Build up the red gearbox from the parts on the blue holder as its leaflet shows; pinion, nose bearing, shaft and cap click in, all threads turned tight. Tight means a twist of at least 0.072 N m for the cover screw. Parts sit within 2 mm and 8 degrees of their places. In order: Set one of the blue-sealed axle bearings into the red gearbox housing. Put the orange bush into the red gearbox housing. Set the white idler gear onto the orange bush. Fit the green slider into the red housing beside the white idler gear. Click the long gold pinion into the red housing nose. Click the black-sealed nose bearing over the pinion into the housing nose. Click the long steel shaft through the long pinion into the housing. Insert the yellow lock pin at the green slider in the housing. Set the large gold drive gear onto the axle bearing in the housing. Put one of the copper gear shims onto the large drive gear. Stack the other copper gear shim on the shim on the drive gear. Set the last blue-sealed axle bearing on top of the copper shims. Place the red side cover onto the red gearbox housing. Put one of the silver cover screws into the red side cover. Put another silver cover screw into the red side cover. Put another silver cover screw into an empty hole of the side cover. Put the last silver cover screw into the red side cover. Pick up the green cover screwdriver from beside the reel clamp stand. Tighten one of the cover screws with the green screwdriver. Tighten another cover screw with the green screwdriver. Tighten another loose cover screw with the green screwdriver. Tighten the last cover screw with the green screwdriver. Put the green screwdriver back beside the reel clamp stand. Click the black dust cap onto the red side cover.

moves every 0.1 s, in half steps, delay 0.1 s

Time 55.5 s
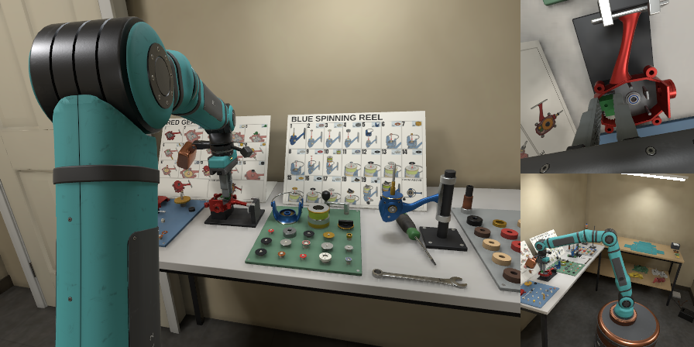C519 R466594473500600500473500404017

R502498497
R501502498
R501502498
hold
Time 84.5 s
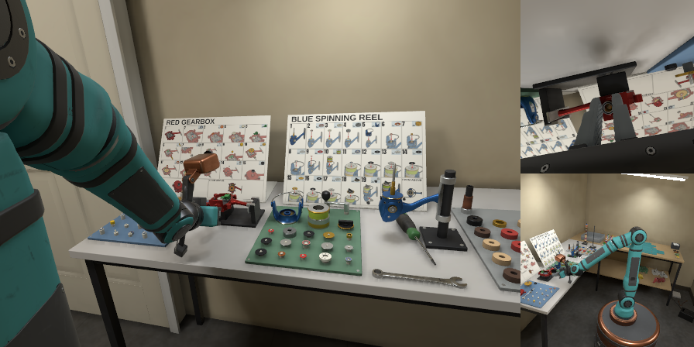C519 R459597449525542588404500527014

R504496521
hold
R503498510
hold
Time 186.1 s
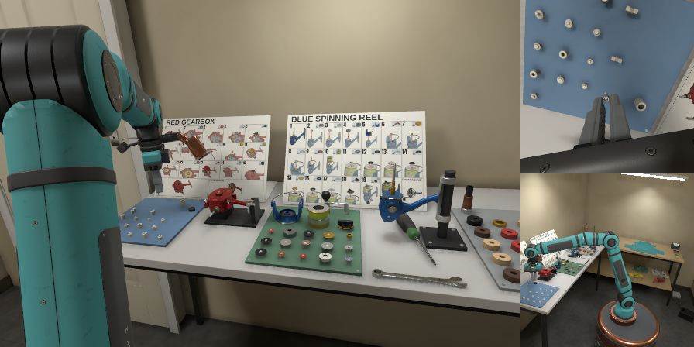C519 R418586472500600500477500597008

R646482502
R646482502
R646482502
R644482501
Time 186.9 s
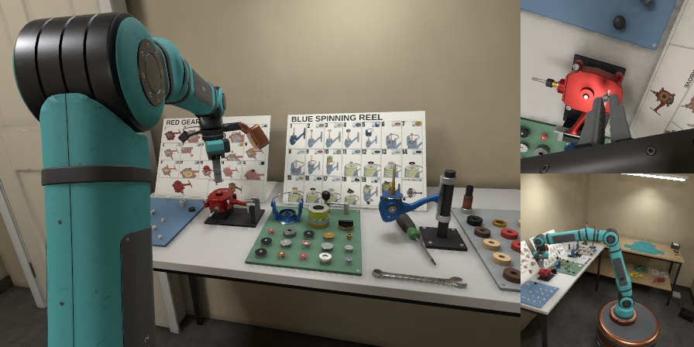C519 R463582473500600500477500597008

R558534500
R531540499
R511532499
R504518498
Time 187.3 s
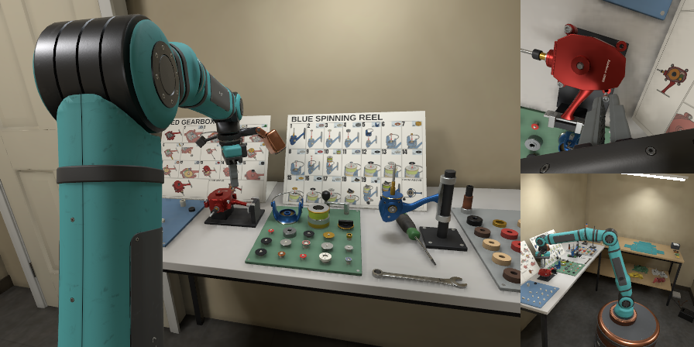C519 R473588473500600500477500597008

hold
hold
hold
R500500497
R500502497
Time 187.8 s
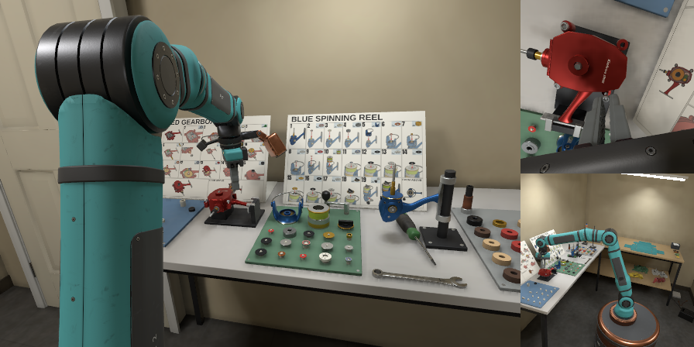C519 R473589473500600500477500597008

hold
R501502498
R501504498
R501506498
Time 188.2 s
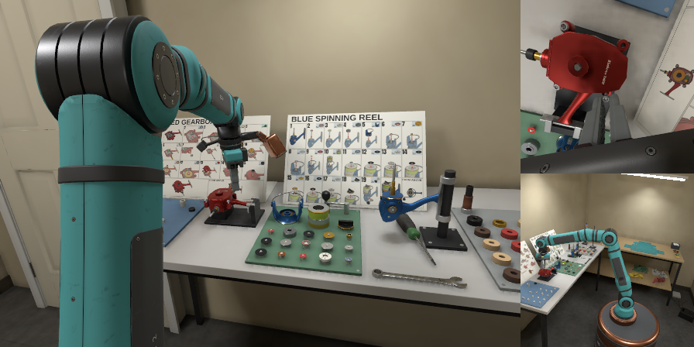C519 R473590473500600500477500597008

hold
hold
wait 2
R501504498
R501508498
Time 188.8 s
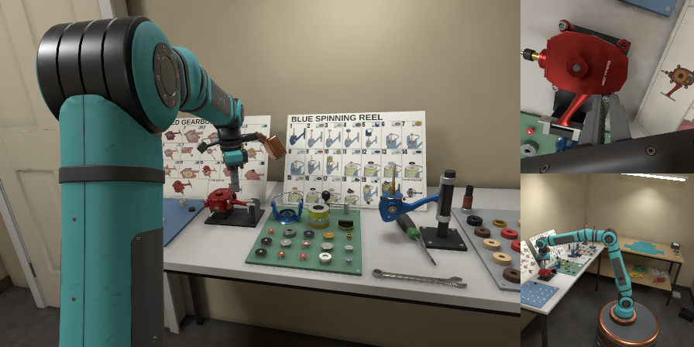C519 R473591473500600500477500597008

R500508497
R500504497
hold
hold
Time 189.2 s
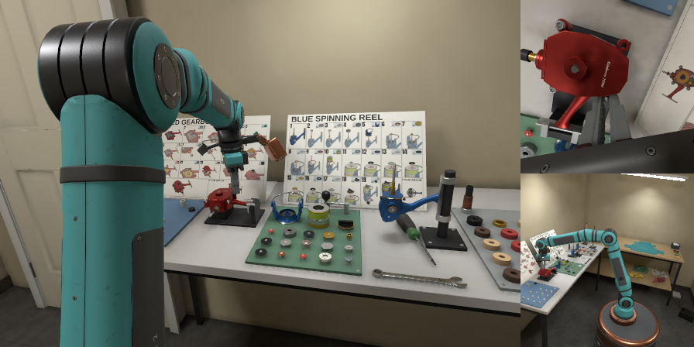C519 R473592473500600500477500597008

R500498497502500501506
hold
hold
R501498498500500500500
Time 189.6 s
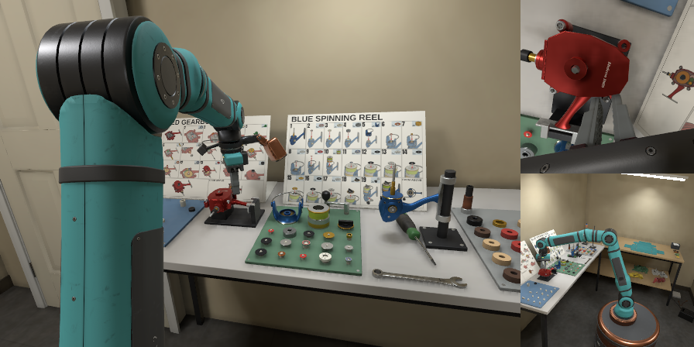C519 R473593473500600500477500597014

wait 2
R501474498
R498450499500502500500
R488432496500510500500
R472430491500518500500
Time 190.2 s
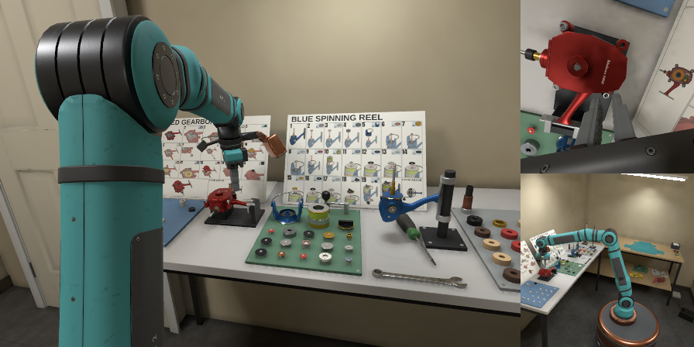C519 R473589473500600500477500597014

R435450482500526500500
R398474474500532500500
R372498466500534500500
R359512463500534500503
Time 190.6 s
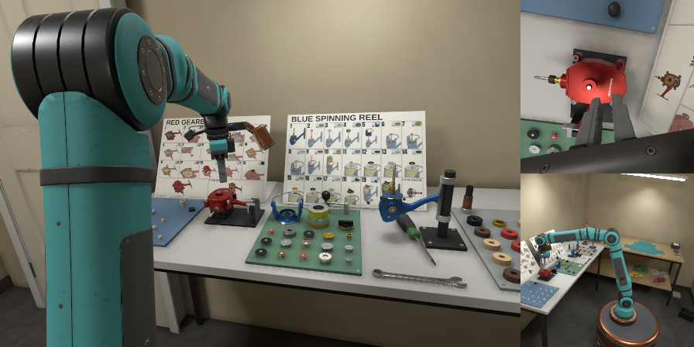C519 R462582471500600500492500600014

R357518462502536501500
R354520462502538501500
R354520462500538503500
R354522462499538502500
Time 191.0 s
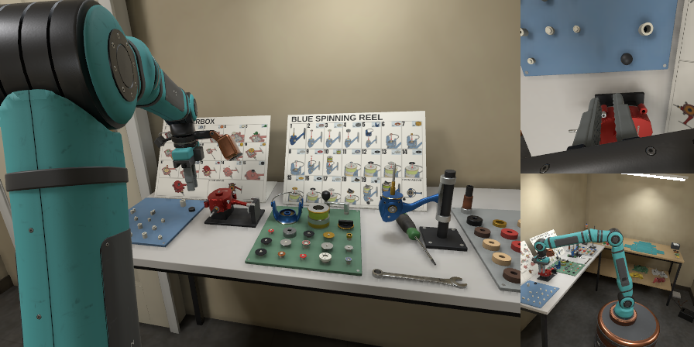C519 R439585466501600501512499599017

R354522462499538502500
R356522461499538502500
R356522461499540502500
R354520462499540502500
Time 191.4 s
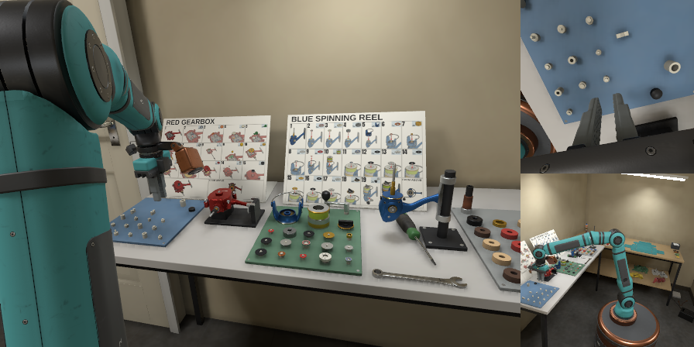C519 R416589460501600500533500594017

R354522462499536502500
R354524462502534501500
R359528463502534501500
R367532465500534503500
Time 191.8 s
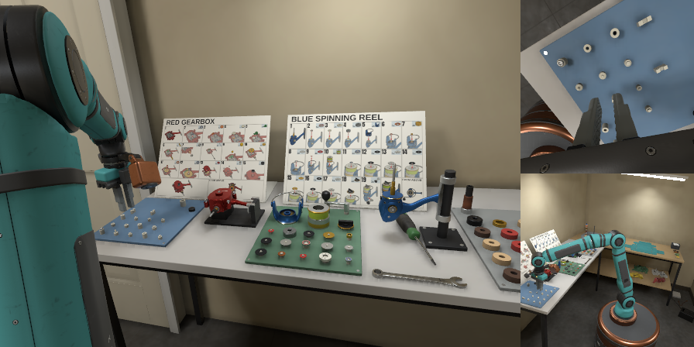C519 R396592455501600500549500587017

R397538473499532502500
R431540482499528502500
R463530489499520502500
hold
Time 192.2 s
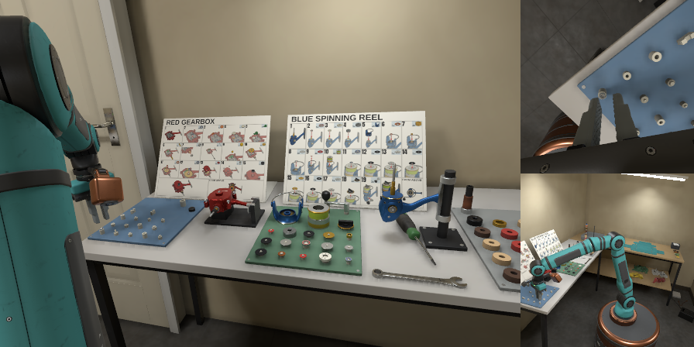C519 R377599451501600500566499575017

hold
hold
hold
R500504497
R500510497
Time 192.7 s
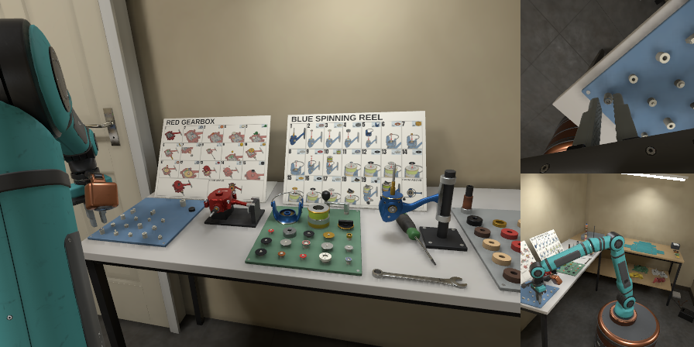C519 R375600451500600500568500573017

R500516497
R501516498
R501512498
hold
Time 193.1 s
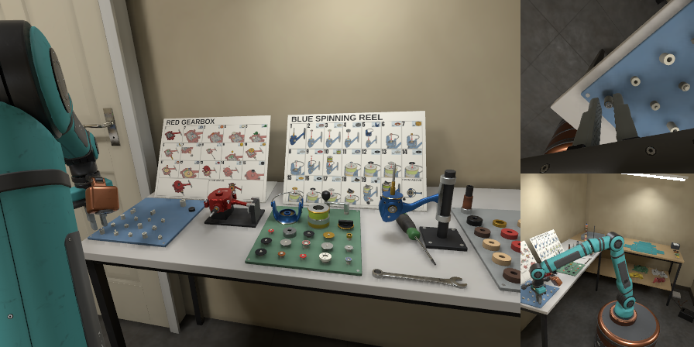C519 R375603450500600500568500573017

hold
hold
R500498497500500500497
hold
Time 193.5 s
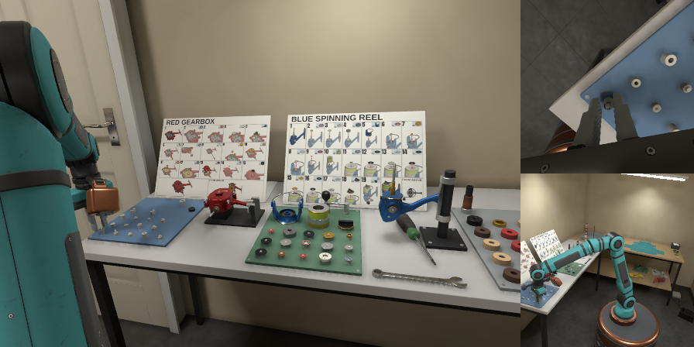C519 R375604451500600500568500573015

R501498498500500500497
hold
R501496498502500501497
hold
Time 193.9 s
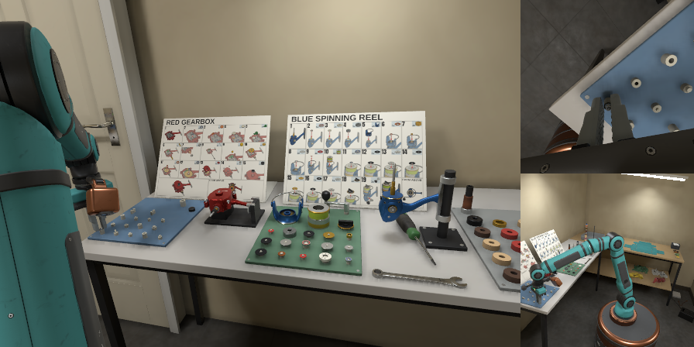C519 R375604451500600499568500573008

hold
hold
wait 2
R502474497
R504452498
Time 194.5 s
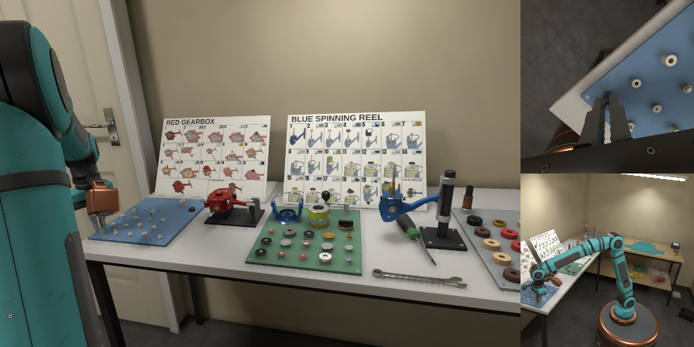C519 R375604451500600500568500573008

R518430504
R537422511
R570430524
R601444536
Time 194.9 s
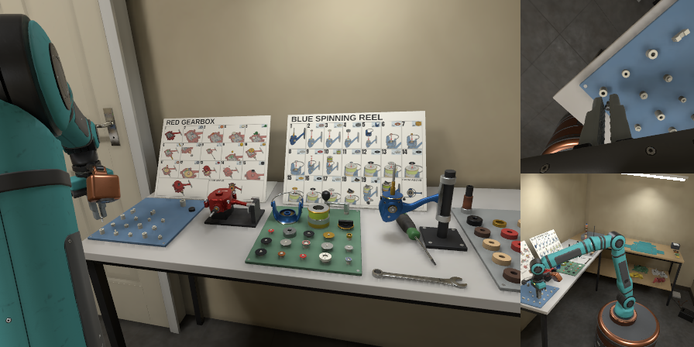C519 R378594452500600500568500573008

R624462543
R634474546
R638480547
R638482547
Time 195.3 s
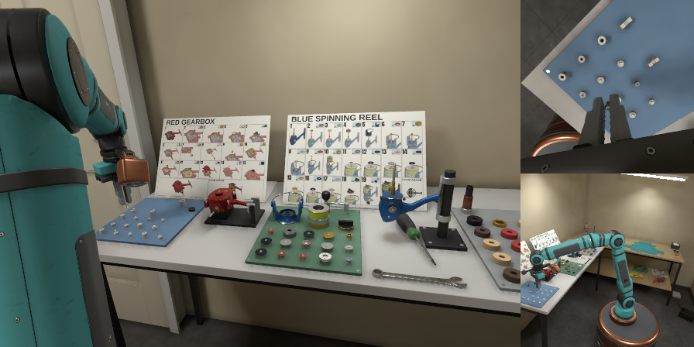C519 R397588458499600500568501573008

R640484548
R640484548
R640486548
R640486548
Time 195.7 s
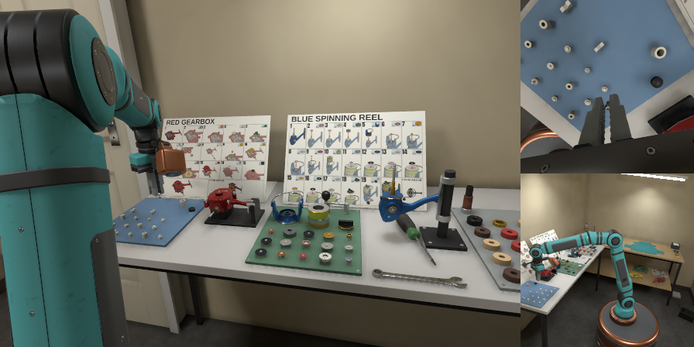C519 R416586465499600500568501573008

R640486548
R638488547
R632496545
R620504541
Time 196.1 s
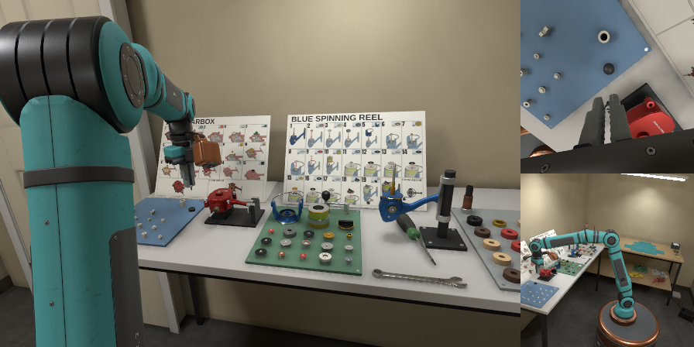C519 R441584474499600500568501573008

R586520529
R552532518
R523528506
R510516500
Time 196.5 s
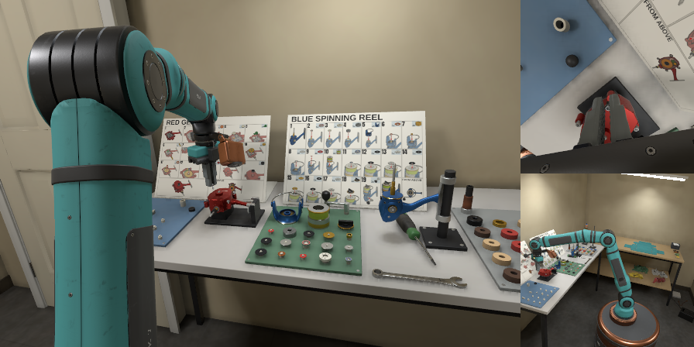C519 R454588479499600500568501573008

hold
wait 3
R501498498
R501500498
R501502498
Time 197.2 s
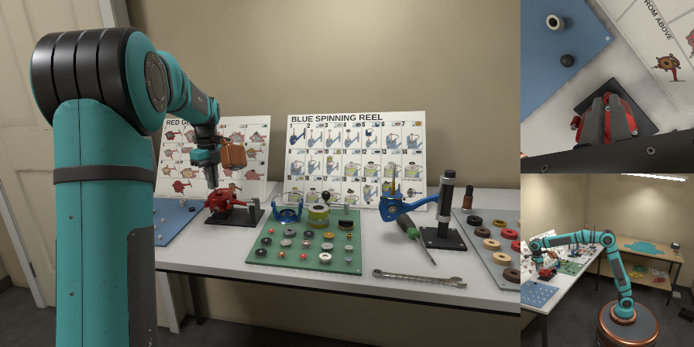C519 R455589479500600500568500573008

R501502498
R501504498
R501504498
hold
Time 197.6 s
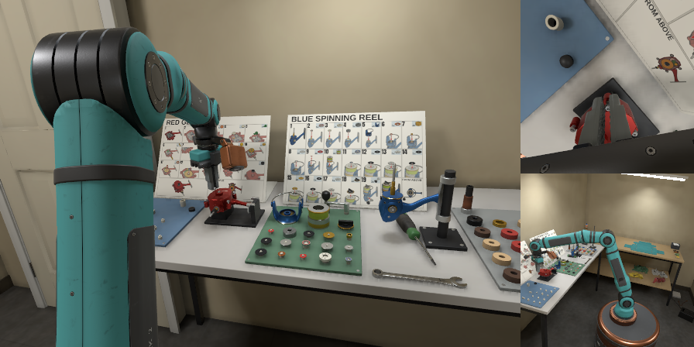C519 R455590479500600500568500573008

hold
hold
hold
R501504498
R501510498
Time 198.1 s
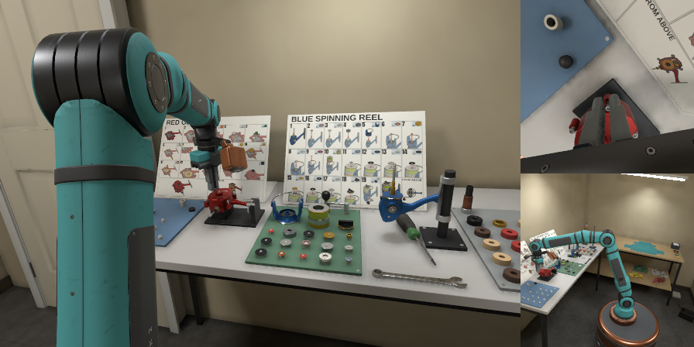C519 R455591479500600500568500573008

hold
hold
R502500497
hold
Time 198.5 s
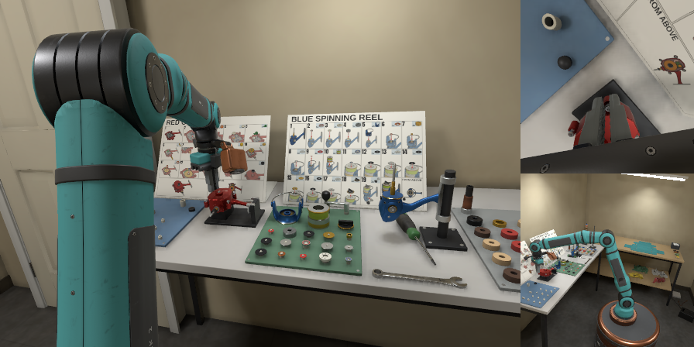C519 R455592479500600500568500573008

hold
R501498498500500500506
hold
hold
hold
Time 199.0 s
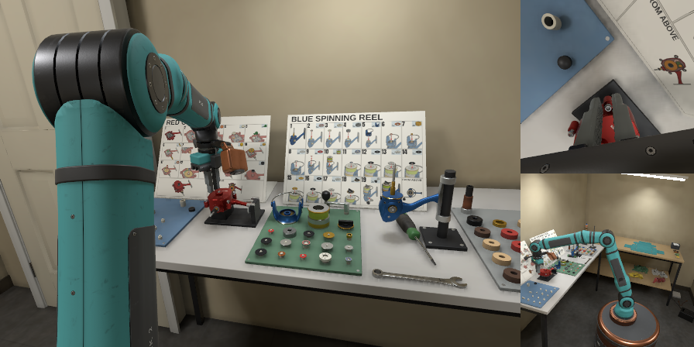C519 R455593479500600500568500573014

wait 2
R502472497
R504448495502504501500
R516416482505512504500
R533402467508520509500
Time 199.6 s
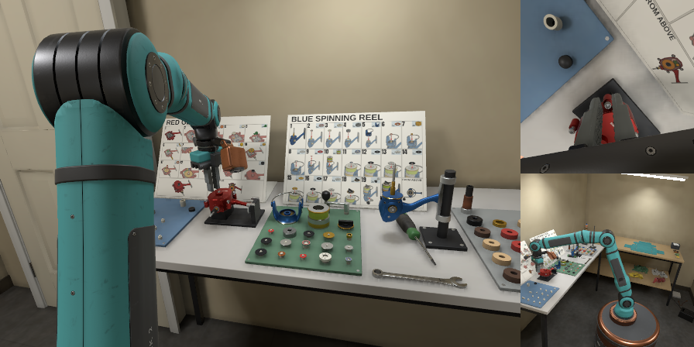C519 R455590479500600500568500573014

R560412443510524510500
R583436423511524509510
R597462408511524509500
R605480402509522507500
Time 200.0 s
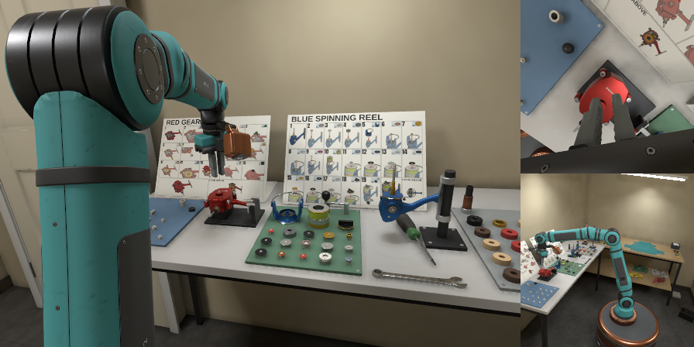C519 R463577472495600505576500565018

R607492398509522507500
R610498398511522506500
R610498398511520506500
R610498398509520505500
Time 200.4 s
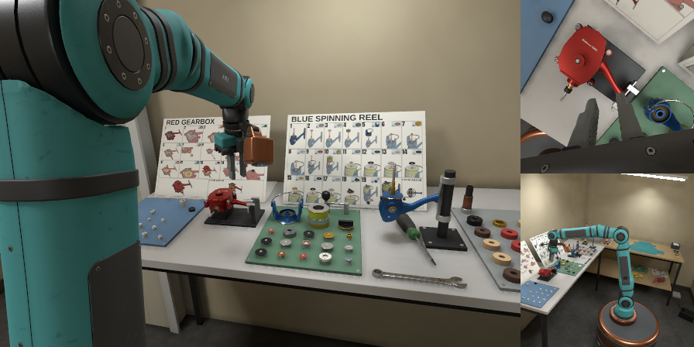C519 R479575456492599512584500555024

R611500399509520505500
R613500400508520503500
R615502405509520505500
R617502406509520505500
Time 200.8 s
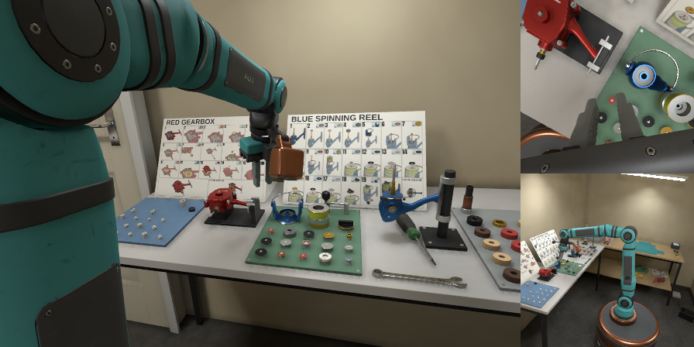C519 R497575441490598518589500545024

R618502410510520503500
R622502412510522503500
R622504415510522503500
R625506418510522503500
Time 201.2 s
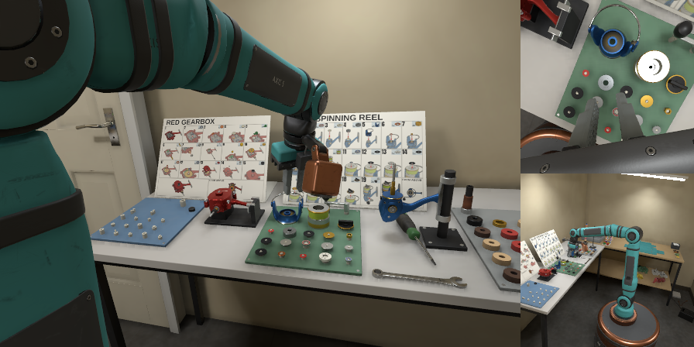C519 R516576426490596525594501535024

R627508422512522501500
R629508426512524501500
R633508431512524501500
R634510435512524501500
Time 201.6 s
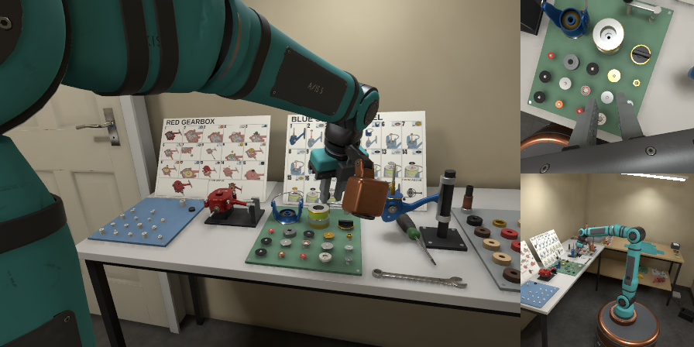C519 R536577413491594532597501524024

R638512440513526500500
R639514446513526500500
R641518453514528498500
R638524460513526500500
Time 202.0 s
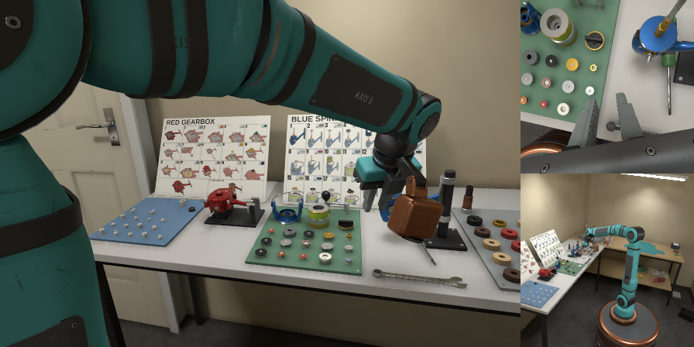C519 R557579404495592540599501510024

R618534475511522499500
R594546490508516499500
R569558503
R550566511
